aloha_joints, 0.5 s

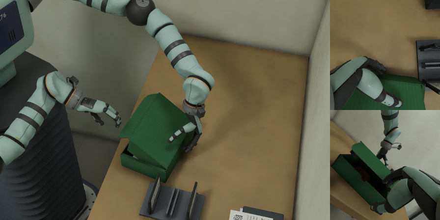R joints 39 10 -75 110 12 -107 110, 364 100 110, 38 15 -91, 89 19 41, 50, tips 13 8 104, 18 71 106, 3 70 105. L joints 71 38 -81 49 -92 74 -123, 577 164 81, -29 -75 -59, -40 -47 79, 70, tips 12 2 105, 18 -81 105, 3 -81 105. Torso joints 324. Base. Camera 1003 -580 1211, -36 56 -75, 84 54 0
[1.246, 0.669, -1.420, 0.858, -1.597, 1.284, -2.147, 0.87, 0.012, 0.002, 0.105, 0.018, -0.081, 0.105, 0.003, -0.081, 0.105, 0.685, 0.167, -1.301, 1.924, 0.214, -1.867, 1.928, 0.62, 0.013, 0.008, 0.104, 0.018, 0.071, 0.106, 0.003, 0.070, 0.105, 0.324, 0.000, 0.000, 0.000]

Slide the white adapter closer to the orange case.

[1.242, 0.684, -1.418, 0.883, -1.594, 1.285, -2.125, 0.87, 0.013, 0.001, 0.105, 0.018, -0.081, 0.105, 0.004, -0.080, 0.105, 0.763, 0.211, -1.405, 1.879, 0.041, -1.736, 2.025, 0.72, 0.013, 0.004, 0.104, 0.018, 0.075, 0.105, 0.003, 0.074, 0.105, 0.324, 0.000, 0.000, 0.000]
